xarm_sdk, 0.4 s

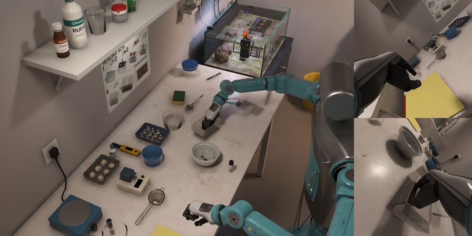R 586 -369 34, 14 -10 -99, 58 82 0, 4, tips 15 33 124, 16 60 125, 6 44 69. L 600 324 196, 30 -11 -95, -89 33 -32, 9, tips 15 -30 124, 15 -64 125, 7 -44 74. Base. Camera 530 1102 1288, 12 -77 -63, -99 -14 -2
right.set_servo_cartesian([586.1, -369.4, 33.8, 179.9, 9.9, 144.8])
right.set_gripper_position(34)
right.move_thumb(14.8, 33.1, 124.1)
right.move_index(16.0, 60.5, 125.4)
right.move_middle(6.4, 43.5, 69.0)
left.set_servo_cartesian([599.6, 324.1, 196.3, -161.4, 0.0, -110.1])
left.set_gripper_position(80)
left.move_thumb(15.3, -29.8, 124.2)
left.move_index(15.3, -63.7, 125.4)
left.move_middle(6.6, -44.0, 74.3)
base.move(0.0, 0.0, 0.0)

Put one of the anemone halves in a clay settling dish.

right.set_servo_cartesian([583.5, -367.7, 89.7, 179.9, 9.8, 144.8])
right.set_gripper_position(38)
right.move_thumb(14.9, 33.3, 124.1)
right.move_index(15.9, 60.4, 125.4)
right.move_middle(6.5, 43.4, 71.8)
left.set_servo_cartesian([599.5, 324.1, 196.6, -161.4, 0.0, -110.1])
left.set_gripper_position(78)
left.move_thumb(15.3, -29.6, 124.3)
left.move_index(15.3, -63.9, 125.3)
left.move_middle(6.5, -43.9, 74.2)
